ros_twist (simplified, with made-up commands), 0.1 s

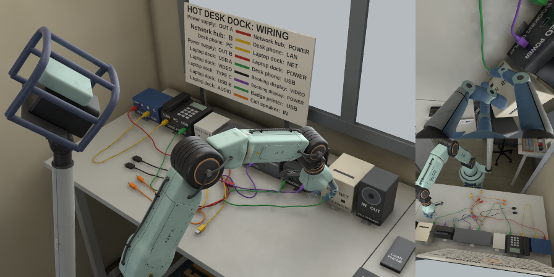R 590 -167 74, 28 0 -96, 96 0 28, 31, tips 0 29 102, 18 10 146, -18 11 146. Base. Camera -501 -759 1179, 59 56 -58, 65 -76 -7

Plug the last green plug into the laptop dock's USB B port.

twist: {linear: {x: -0.095, y: 0.049, z: 0.055}, angular: {x: -0.02, y: 0.06, z: 0.10}}
gripper: {position: 0.030}
thumb: {thumb_x: 0.000, thumb_y: 0.000, thumb_z: 0.000}
index: {index_x: 0.000, index_y: 0.000, index_z: 0.000}
middle: {middle_x: 0.000, middle_y: 0.000, middle_z: 0.000}
cmd_vel: {linear: {x: 0.000, y: 0.000}, angular: {z: 0.00}}
